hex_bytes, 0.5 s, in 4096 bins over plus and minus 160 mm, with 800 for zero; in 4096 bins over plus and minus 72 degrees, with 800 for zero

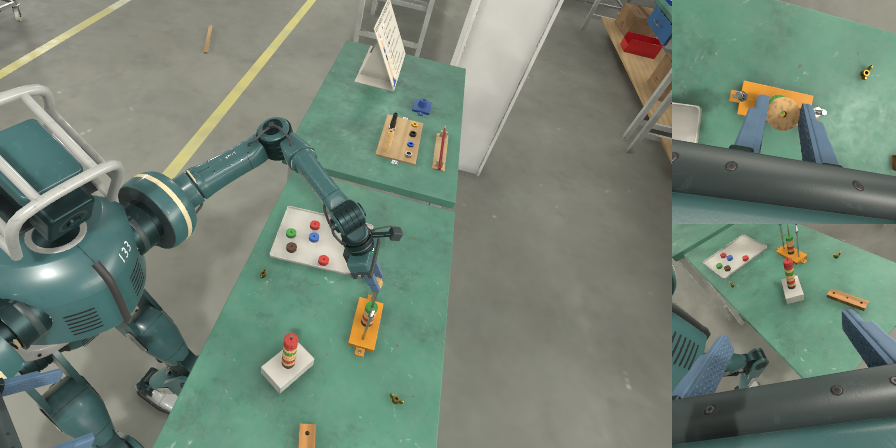R -295 691 247, 66 50 56, 66 -4 -75, 110. L 215 848 636, 47 88 -11, -24 1 -97, 31. Base. Camera 1045, 10 72 69, 99 -14 0

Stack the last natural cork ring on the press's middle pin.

8008008008008008000007E480B908800800800FFF800800800
